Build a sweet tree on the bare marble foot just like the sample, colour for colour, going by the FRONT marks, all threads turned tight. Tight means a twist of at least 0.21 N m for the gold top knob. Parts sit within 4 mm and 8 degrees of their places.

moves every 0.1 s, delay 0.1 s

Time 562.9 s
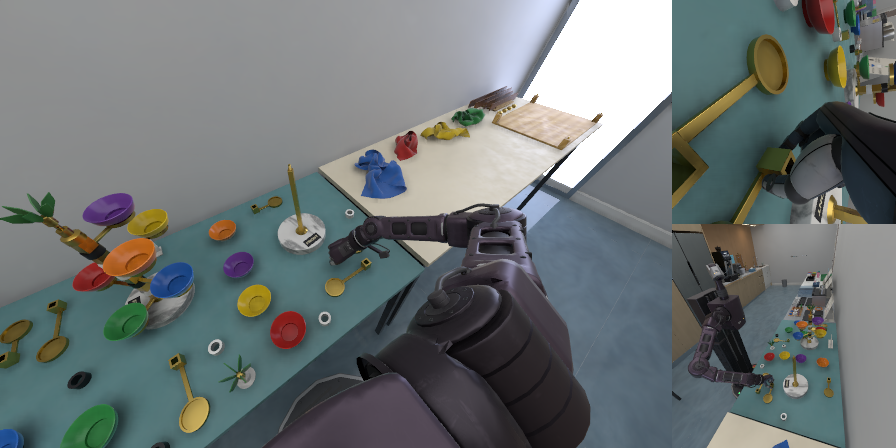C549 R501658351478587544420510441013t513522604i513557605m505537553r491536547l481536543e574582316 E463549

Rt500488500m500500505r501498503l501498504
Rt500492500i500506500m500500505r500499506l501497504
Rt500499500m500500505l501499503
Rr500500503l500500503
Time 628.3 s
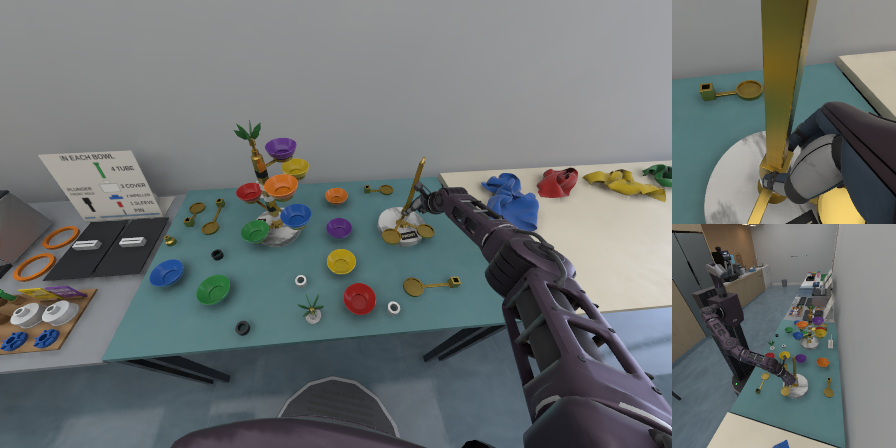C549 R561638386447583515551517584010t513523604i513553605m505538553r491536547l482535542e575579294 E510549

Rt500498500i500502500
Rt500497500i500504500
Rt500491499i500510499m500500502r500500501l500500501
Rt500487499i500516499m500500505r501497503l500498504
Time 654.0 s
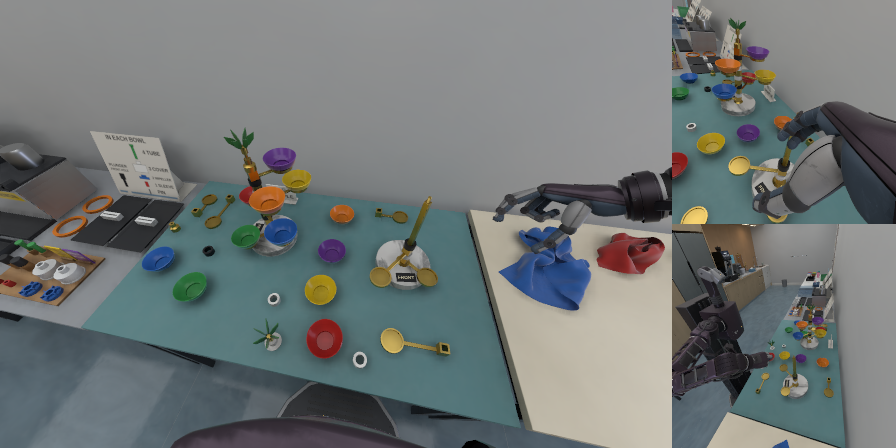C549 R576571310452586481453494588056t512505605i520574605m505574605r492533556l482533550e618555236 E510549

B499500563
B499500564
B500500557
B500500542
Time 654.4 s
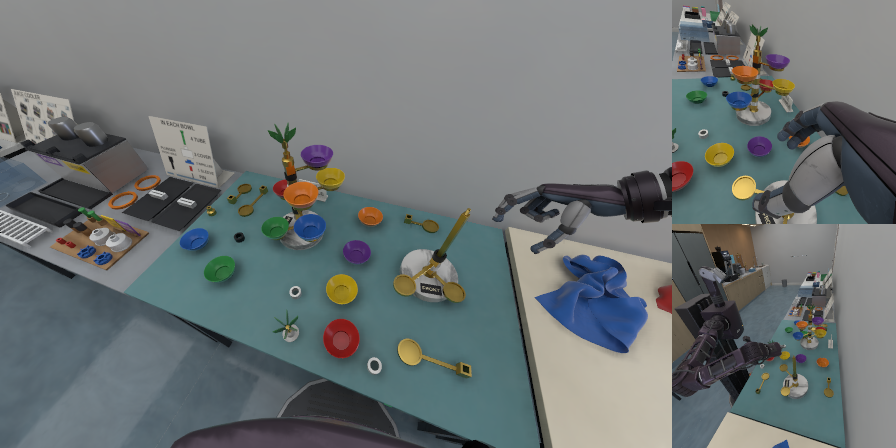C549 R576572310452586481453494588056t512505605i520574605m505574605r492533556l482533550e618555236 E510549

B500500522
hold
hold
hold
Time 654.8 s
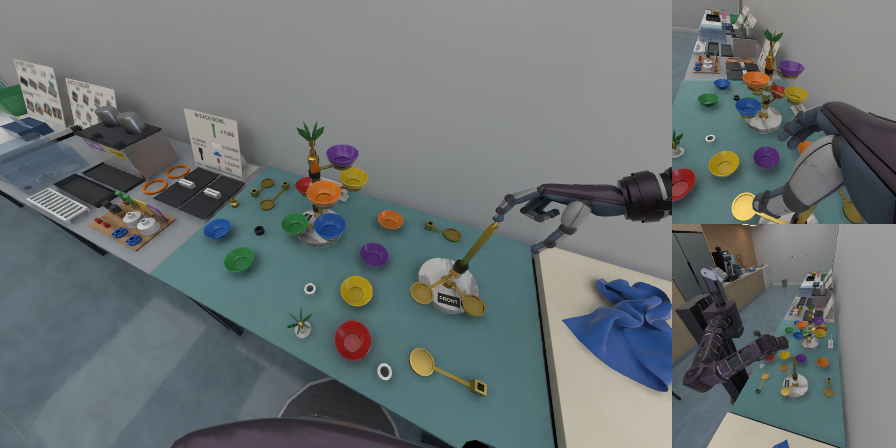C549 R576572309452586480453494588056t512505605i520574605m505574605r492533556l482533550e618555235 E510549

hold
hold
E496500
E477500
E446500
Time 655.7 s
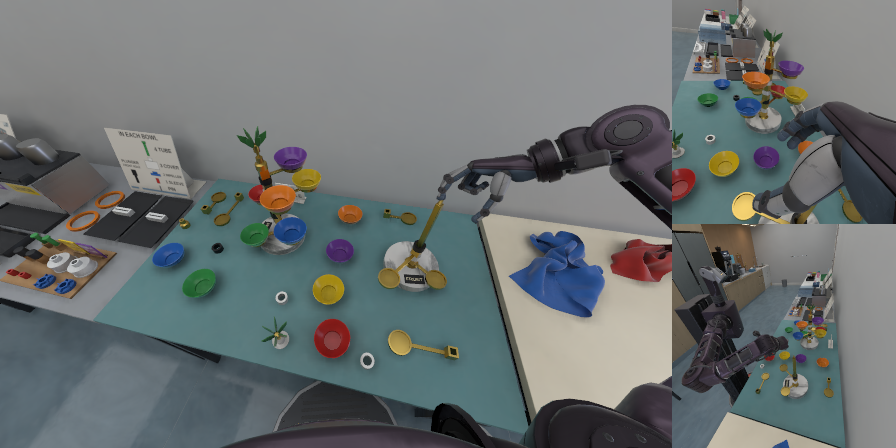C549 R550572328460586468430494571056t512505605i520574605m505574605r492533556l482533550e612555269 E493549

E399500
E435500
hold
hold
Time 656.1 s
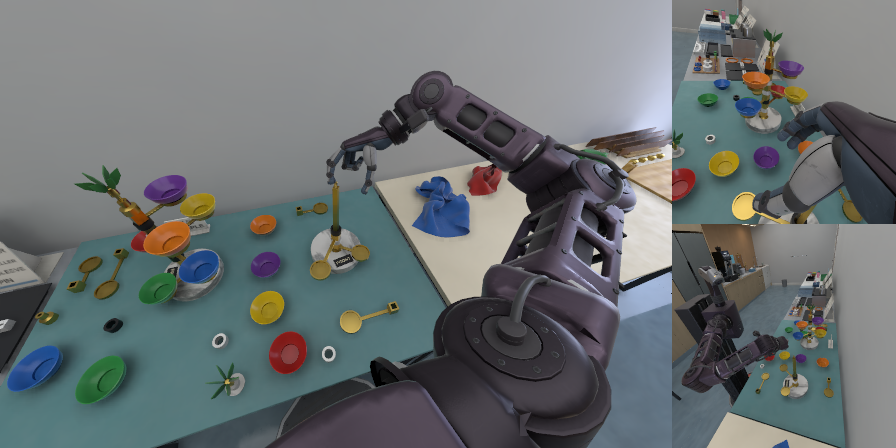C549 R503571340478586453406494533056t512505605i520574605m505574605r492533556l482533550e584555314 E467549

hold
hold
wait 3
Rt500499500i499502500m500497499
Rt500494500i497507500m499485493
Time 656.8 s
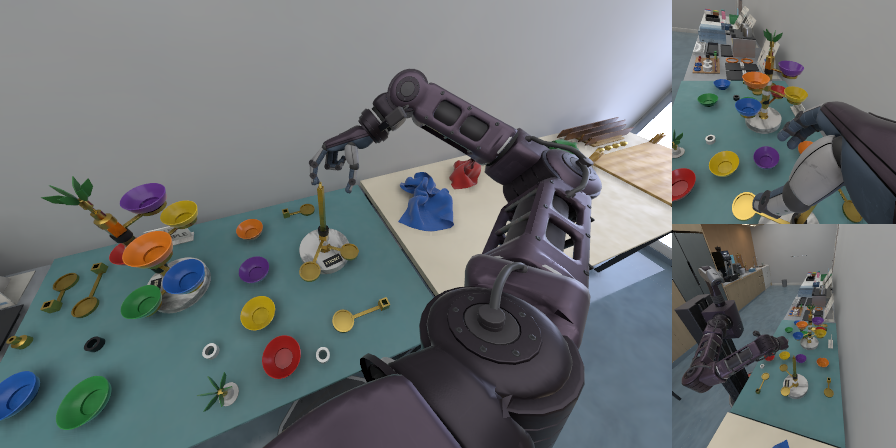C549 R498571340480586452404494529056t512505605i520574605m505574605r492533556l482533550e580555318 E464549

Rt500489500i495512500m499467476
Rt500487499i494512499m500469463
Rt500491498
Ri498503499m501495482
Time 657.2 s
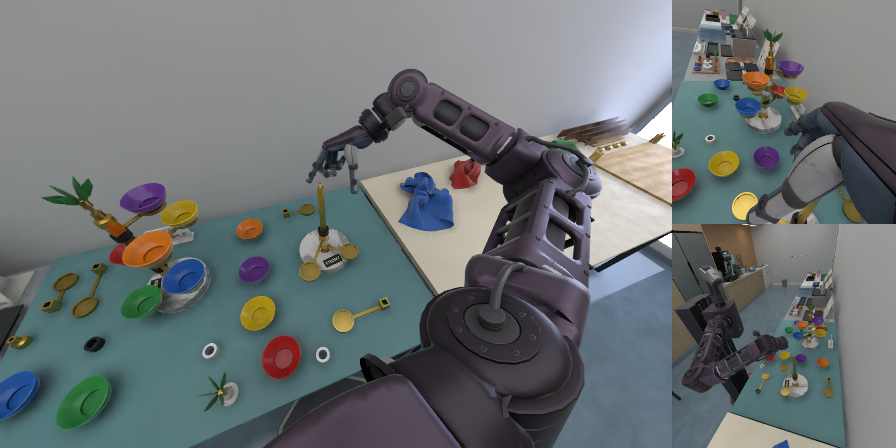C549 R498571340480586452405494529058t512493604i514587605m504539574r492533556l482533550e580555318 E464549

Ri499502499m501498494
Rm501500497
R500500499t500507501i499496501
R502505498500498500500t500517501i499488501m500500499
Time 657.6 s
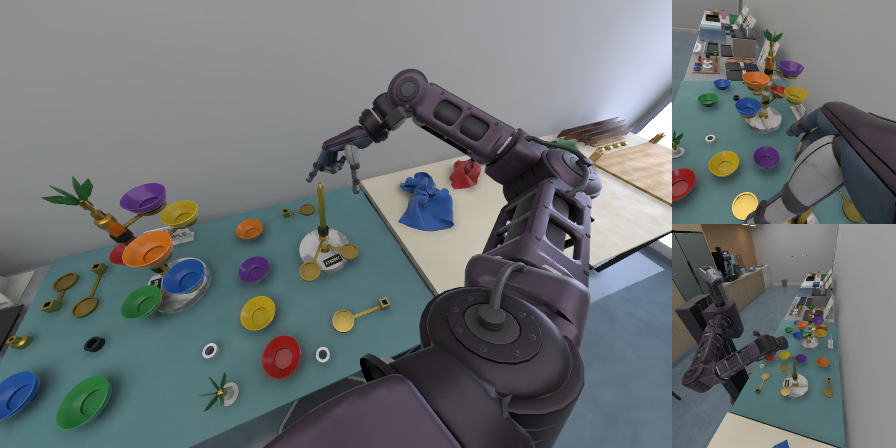C549 R498571340480586452405494529059t512490603i513587605m505537563r492533556l482533550e581555318 E464549

R505513496500497500500i500488500
R510525493500493501500t500513500
R515536490500490501500i500492499
R521549487500487501500t500508500i500496500
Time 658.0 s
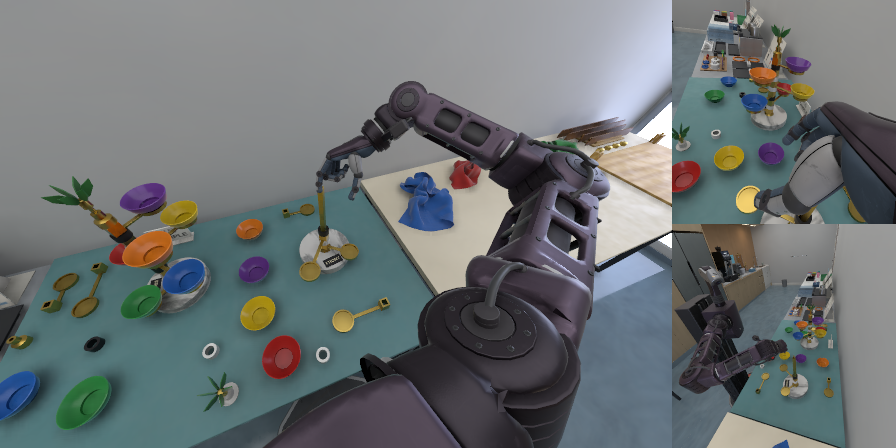C549 R501578338482585451403493524034t512508604i513573605m505536563r492533556l482533550e582555316 E464549

R524558485500485501500t500502500i500496500
R526561484500484502500t500505500i500495500
R527562484500483502500t500499500i500498500
R527563483500483501500
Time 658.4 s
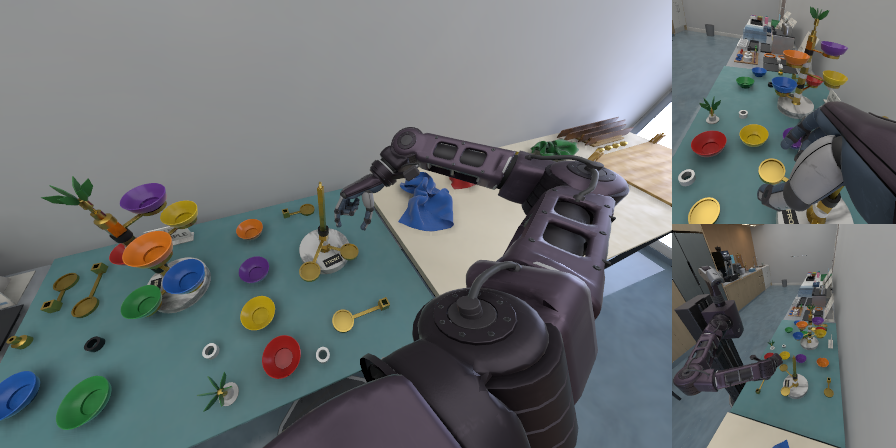C549 R510599333490585448401491505026t513513604i513567605m505536563r492533556l482533550e586556313 E464549

R526563483500483501500
R526563483500482501500i500501500
R527562484500482501500
R525557485499484501500
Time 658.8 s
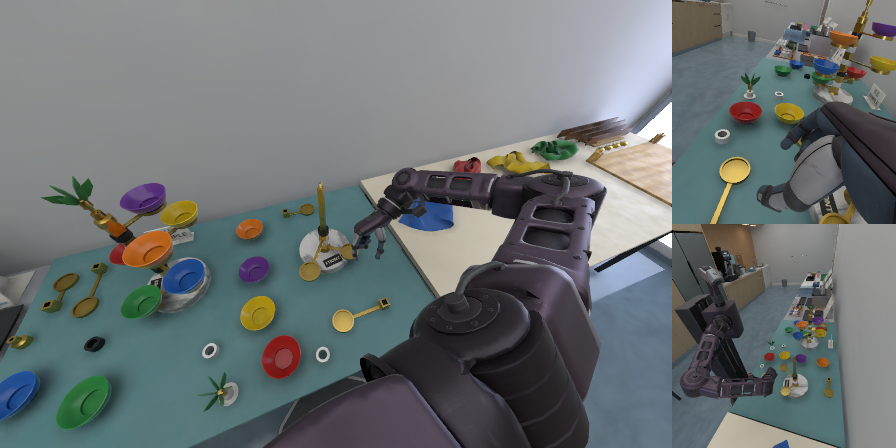C549 R522625326501584446403489480028t512511604i512567605m505536563r492533556l482533550e584563313 E464549

R521549487500487500500
R515536490500490500500
R510525493500493500500
R505513496500496500500
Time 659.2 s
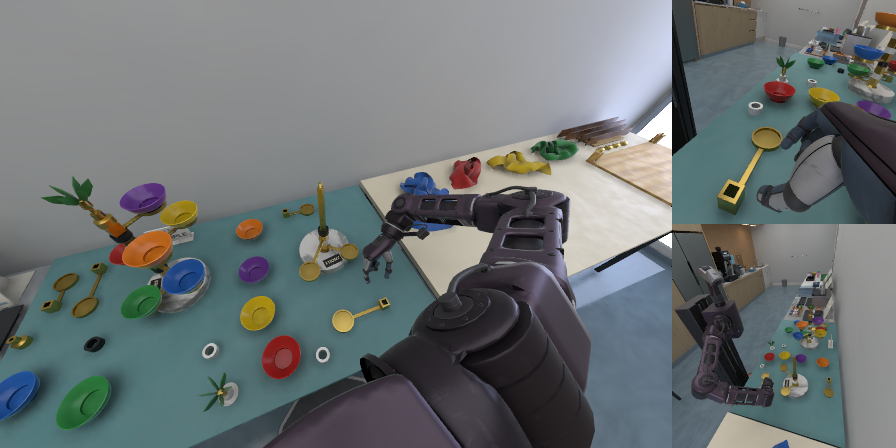C549 R529640323508584446406488467028t512511604i512567605m505536563r492533556l482533550e582570314 E464549

hold
hold
hold
hold
hold
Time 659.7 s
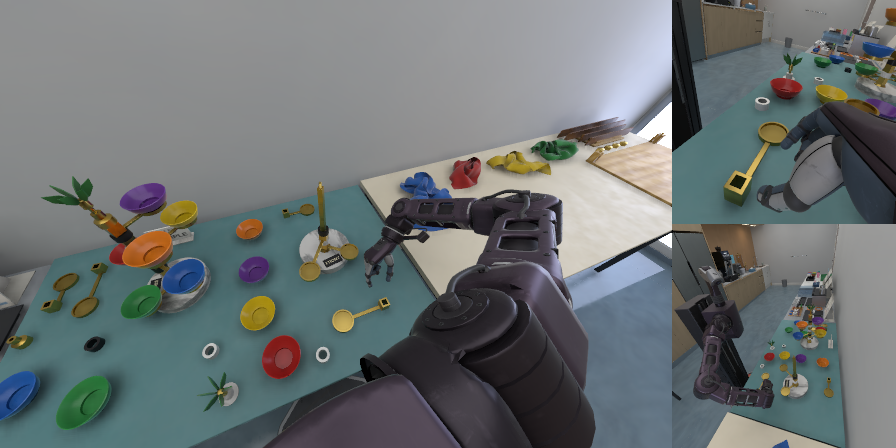C549 R530642322509584447407488465028t512511604i512567605m505536563r492533556l482533550e581572314 E464549

hold
R499499500
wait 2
R500500500
hold
Rt500504500i500496500
R500503497t500505500
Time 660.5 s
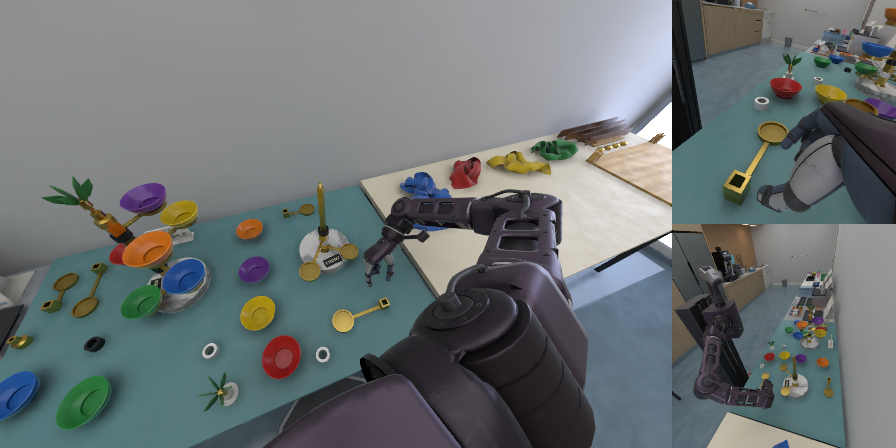C549 R530642322509584447407488465028t512511604i512567605m505536563r492533556l482533550e581572314 E464549

R501508494t500503500
R504517489t501506500i501494500m500500499e499503500
R506524486t500500501i500499500m500501500
R507527484t500499500i500501500m500501500
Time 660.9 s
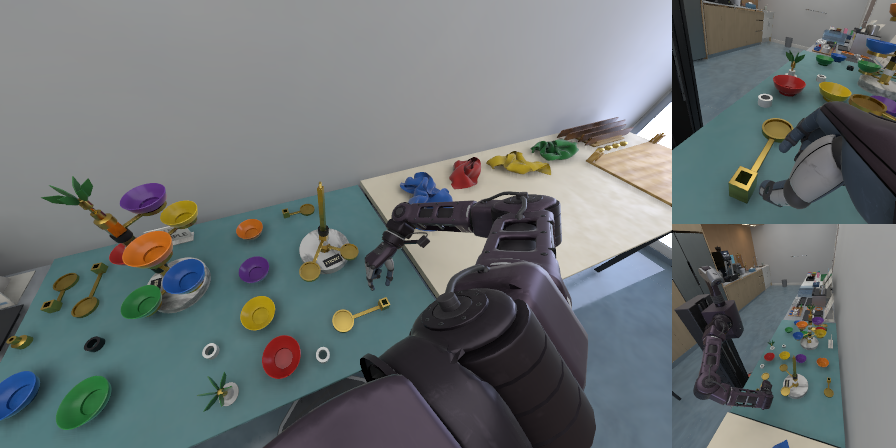C549 R531646320509584446407488465019t513517604i513561605m505536562r492533556l482533550e581572314 E464549

R506526484m500500501
R505521487
R504517490
R503512493
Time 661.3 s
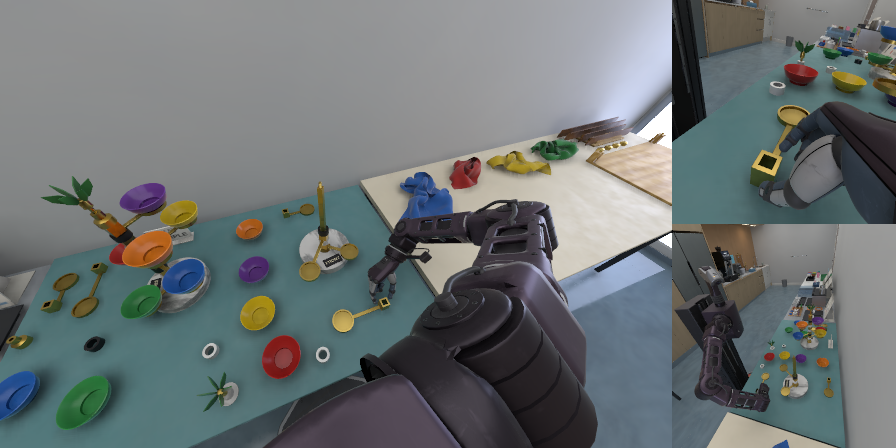C549 R533655315509584446407488465022t513515604i513563605m505537563r492533556l482533550e580576313 E464549

R501508495
R501503497
hold
R500500499
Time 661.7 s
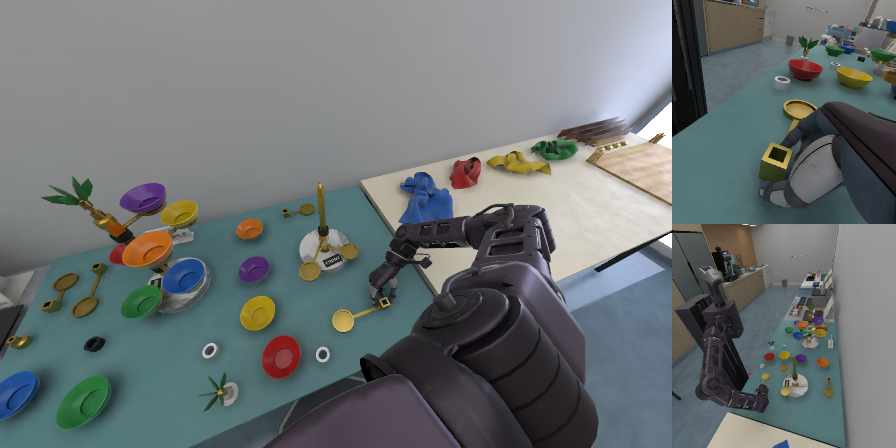C549 R534658313509584446407488465022t513515604i513564605m505537563r492533556l482533550e580577313 E464549

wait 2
Rt500505500i500495500
hold
Rt500505500
Rt500504500i500495500
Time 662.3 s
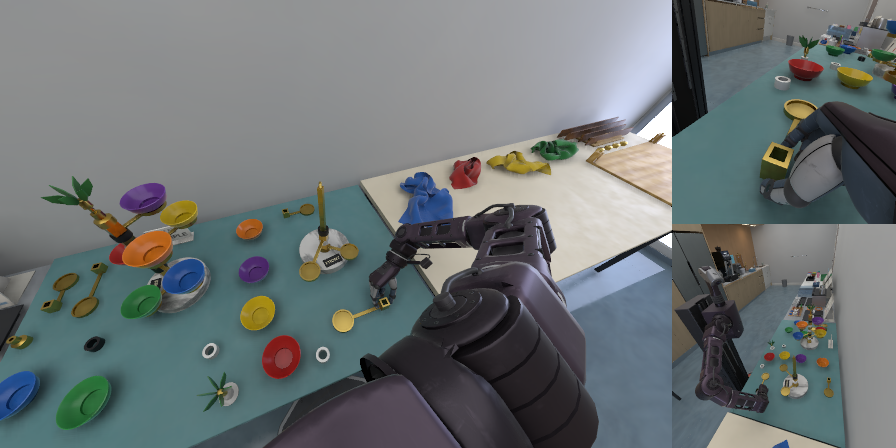C549 R534658313509584447407488465016t513519604i513559605m505537563r492533556l482533550e580577313 E464549

Rt500504500
Rt500504500i500495500
Rt500502500i499500500
Rt501511497i502488497m500500498r500500499
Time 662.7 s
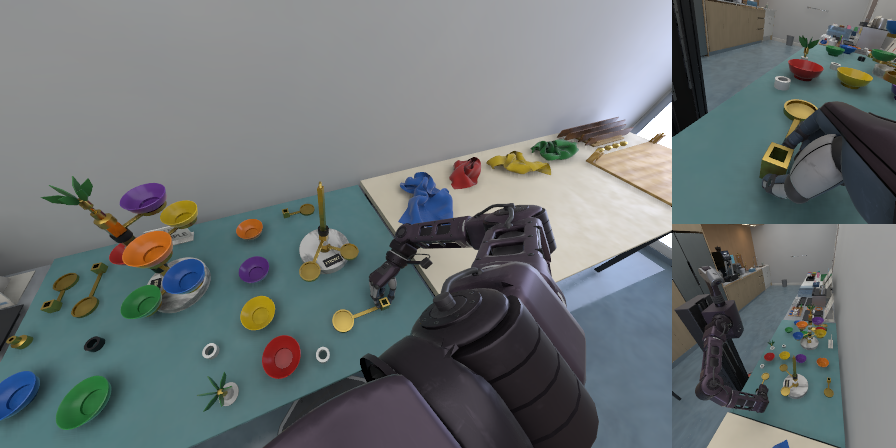C549 R534658313509584447407488465012t513522605i512557606m505537563r492533556l482533550e580577313 E464549

Rt502524491i504475490m500500497r500500498l500500498
Rt504534484i507466482r500500497
R499499499500499500500t503533484i504467482m500500497
Rt504532484i502466481r500500498l501500498
Rt506532484m500500497r500500498
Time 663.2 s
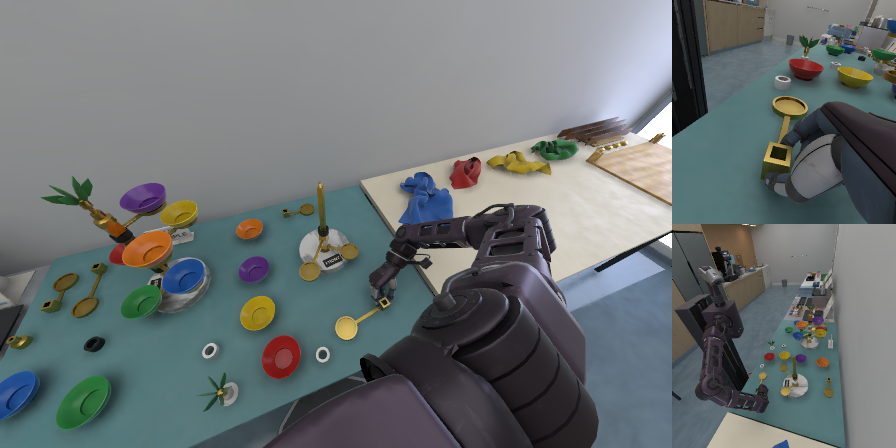C549 R534658313509584447407488465008t511525604i514555605m505537560r492533553l482533548e580577313 E464549

Rr500500498l501500498
hold
Rt506532484m500500497r500500498l500500498
R499495500
R499490500
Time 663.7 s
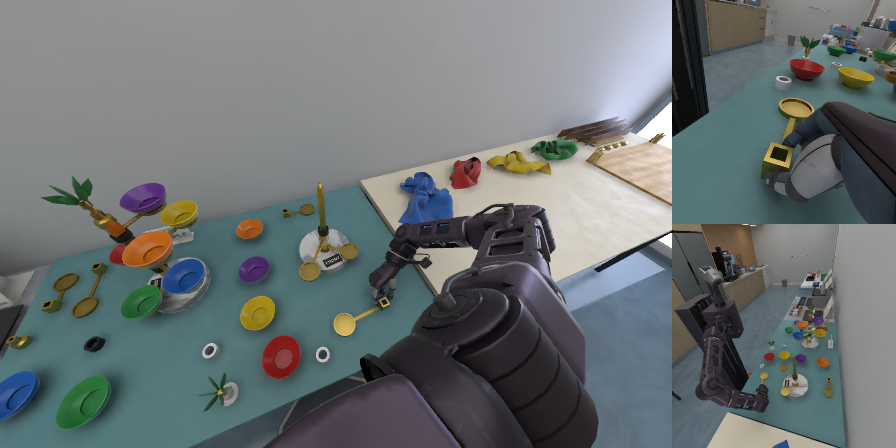C549 R534658313509584447407488464008t512525604i514555605m505537555r492533550l482533545e580577313 E464549

R499480500500501500500t506532484m500501498r500501498l500501499
R497472501500502500500
R492460504500505500500
R486452507500508500500
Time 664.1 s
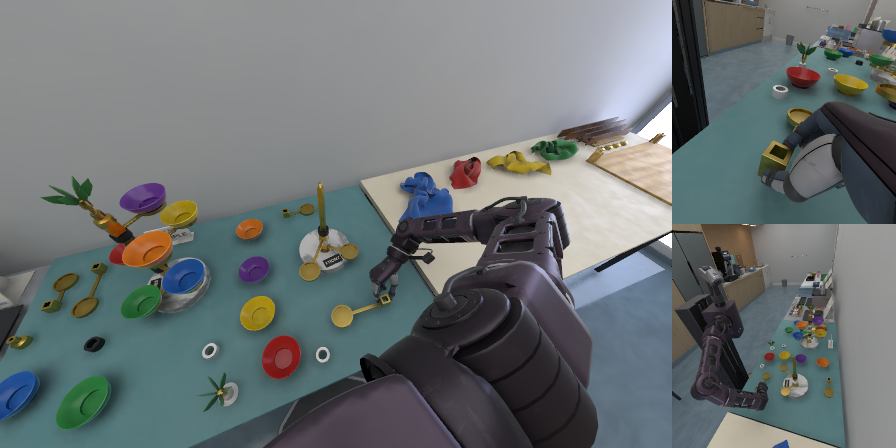C549 R534650313509584447407488466009t516525604i513555605m505538553r492534548l482534543e582573312 E464549

R479445511500512501500
R474442514499515501500t499532484r500501499l500501499
R469439516499518501500
R467438517499520501500
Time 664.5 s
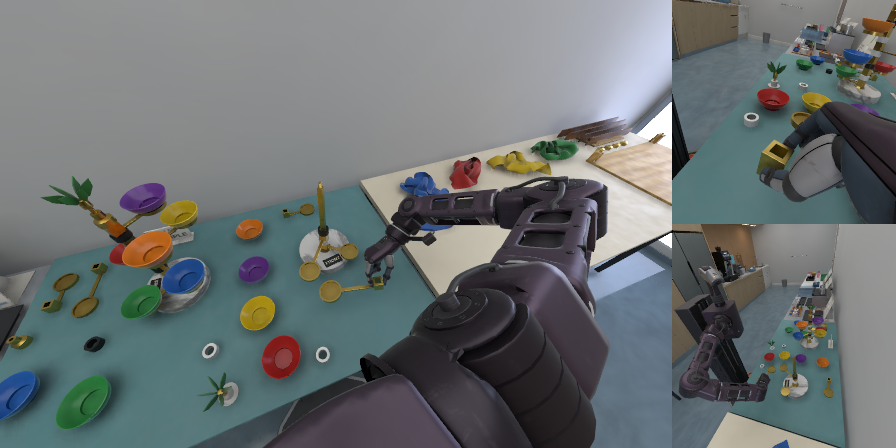C549 R526630318500584446403488481009t518525604i513555605m505538553r492534547l482535543e587562311 E464549

R466438517500520501500
R466438517500520501500t498531484r499501500
R465438517500520501500
R465438518499521501500
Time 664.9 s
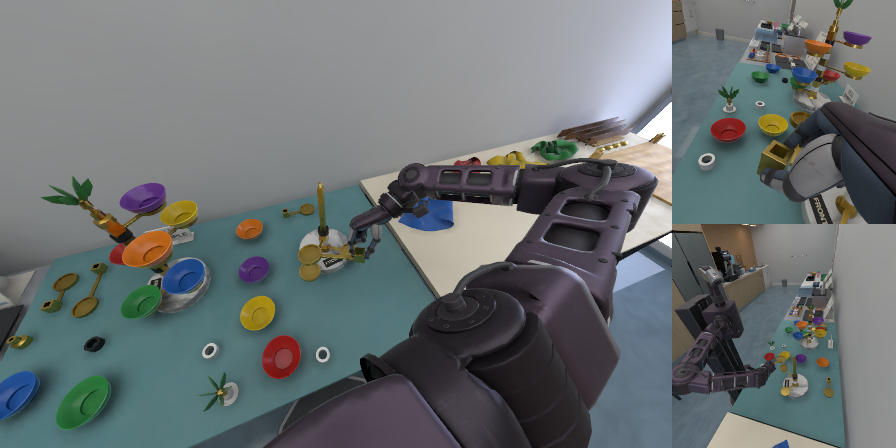C549 R511605325485585449401488510009t516525604i513555605m505538553r491535547l482535542e590552308 E464549

R465438517499520501500
R466439517500520501500
R469444515500518501500
R472450514500517501500
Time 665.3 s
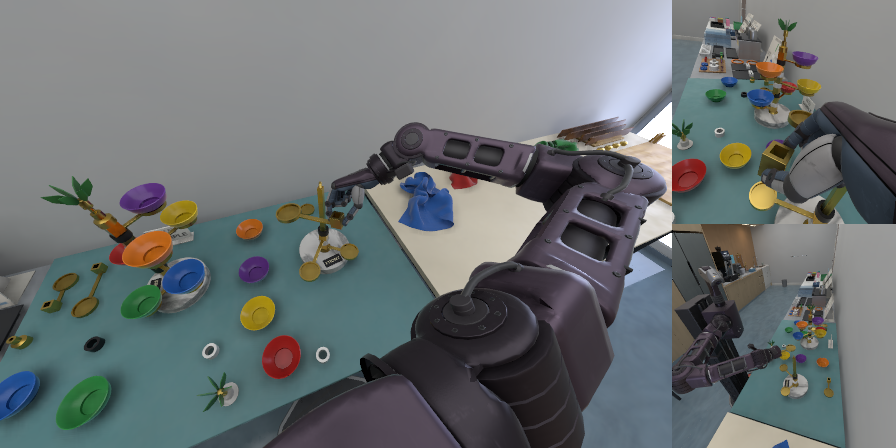C549 R500585331474585453406488531009t516525604i513555605m505538553r491535547l482535542e589551309 E464549

R478462510500513501500t498531485
R484473507500509501500
R492486502500505501500
R496493500
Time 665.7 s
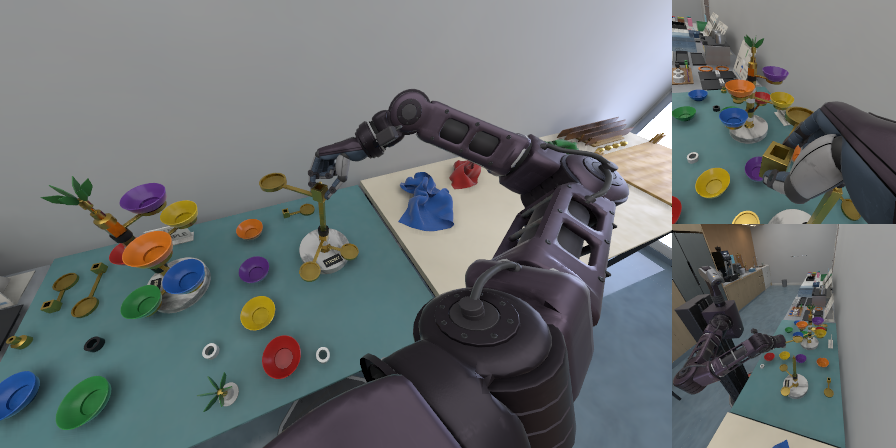C549 R493572335467584458412488545009t513525604i513555605m505538553r491535547l482535542e585554313 E464549

R499498499
hold
hold
Rt506531486i506465481
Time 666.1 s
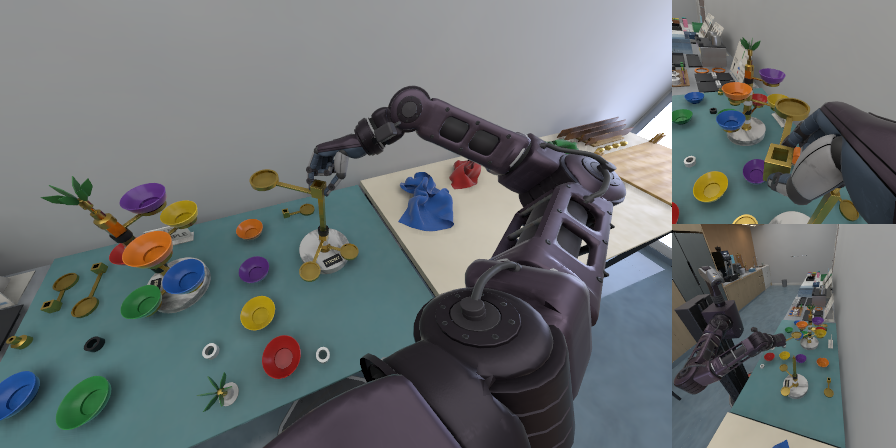C549 R492571335466584458412488546008t508526603i513555605m505538553r491535547l482535542e585555314 E464549

hold
R499500498
hold
Rt507531485
